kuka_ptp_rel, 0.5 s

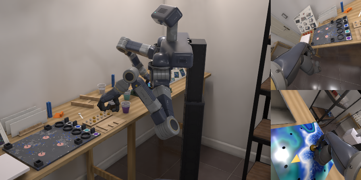R joints 27 93 134 81 27 50 -70, 174 -560 39, -1 0 -100, -100 -4 1, 2, tips 12 34 105, 19 57 106, 7 45 63, -10 43 56, -22 42 51. L joints 98 56 -47 127 74 -105 7, 322 382 273, 0 -1 -100, -100 0 0, 15, tips 17 -26 107, 17 -68 108, 6 -44 74, -10 -40 66, -21 -39 60. Torso joints 620. Base. Camera 25 1741 934, 11 -92 -36, -99 -12 0

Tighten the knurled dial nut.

R: PTP_REL {A1 1.20, A2 -2.26, A3 -3.03, A4 -4.18, A5 5.16, A6 7.62, A7 3.17}
R: GRIP(0.0)
R: SET_thumb({thumb_x -1.3, thumb_y 3.5, thumb_z -1.3})
R: SET_index({index_x 0.4, index_y -3.8, index_z -0.7})
L: PTP_REL {A1 0.02, A2 -0.08, A3 -0.06, A4 0.11, A5 -0.07, A6 0.00, A7 0.03}
